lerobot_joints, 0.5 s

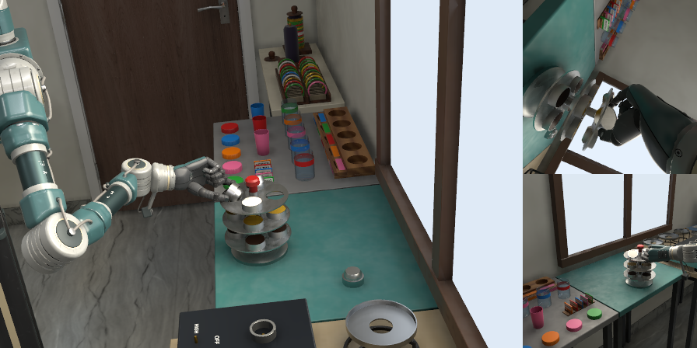R joints -1 50 -41 127 -42 -60 3, 478 -226 967, 69 -67 -26, 70 72 0, 27, tips 15 17 124, 15 75 125, 7 44 64, -10 41 57, -22 41 52. Torso joints 785. Base. Camera 125 -1631 1745, 26 85 -46, 94 -34 -9
{"j1.pos": -0.9, "j2.pos": 50.3, "j3.pos": -41.1, "j4.pos": 127.4, "j5.pos": -42.0, "j6.pos": -59.9, "j7.pos": 3.4, "grip.pos": 29, "thumb_x.pos": 15.1, "thumb_y.pos": 16.8, "thumb_z.pos": 124.5, "index_x.pos": 15.2, "index_y.pos": 74.9, "index_z.pos": 125.3, "middle_x.pos": 6.7, "middle_y.pos": 43.6, "middle_z.pos": 64.1, "ring_x.pos": -9.9, "ring_y.pos": 41.4, "ring_z.pos": 57.0, "little_x.pos": -21.8, "little_y.pos": 41.1, "little_z.pos": 52.1, "t1.pos": 784.8, "forward.pos": 0.0, "left.pos": 0.0, "turn_left.pos": 0.0}

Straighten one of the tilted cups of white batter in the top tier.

{"j1.pos": 0.6, "j2.pos": 52.0, "j3.pos": -41.1, "j4.pos": 130.1, "j5.pos": -37.8, "j6.pos": -61.8, "j7.pos": 2.3, "grip.pos": 13, "thumb_x.pos": 15.4, "thumb_y.pos": 28.6, "thumb_z.pos": 123.1, "index_x.pos": 16.3, "index_y.pos": 63.2, "index_z.pos": 123.2, "middle_x.pos": 6.7, "middle_y.pos": 44.6, "middle_z.pos": 63.1, "ring_x.pos": -9.9, "ring_y.pos": 41.5, "ring_z.pos": 56.4, "little_x.pos": -21.8, "little_y.pos": 42.1, "little_z.pos": 51.1, "t1.pos": 785.1, "forward.pos": 0.0, "left.pos": 0.0, "turn_left.pos": 0.0}
